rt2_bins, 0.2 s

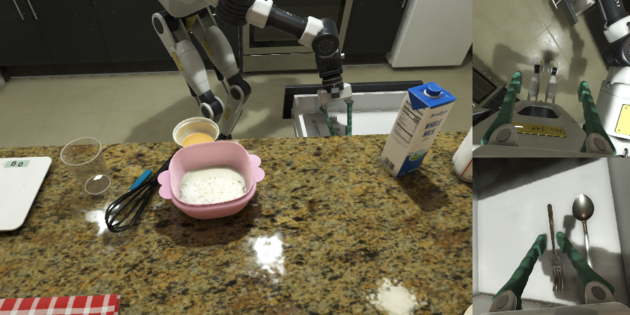R 800 -144 783, 50 -20 -84, -65 -73 -21, 24. L 354 -23 1293, 0 -1 -100, 0 -100 1, 124. Camera 1131 -973 1564, -48 49 -73, 73 69 -2

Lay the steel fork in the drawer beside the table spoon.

0 128 129 129 129 127 128 204 128 128 128 128 128 128 0
